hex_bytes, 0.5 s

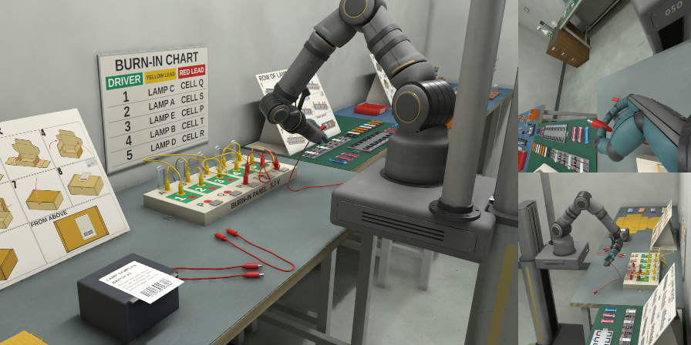R 181 338 1392, 31 11 94, 64 71 -30, 1, tips 15 31 90, 15 51 91, 5 38 53. Base. Camera 499, 1 32 95, 100 -2 0

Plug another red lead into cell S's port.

73776374A9339ADC03FFF7FE81A7F57FF7F17F7800800800800800800
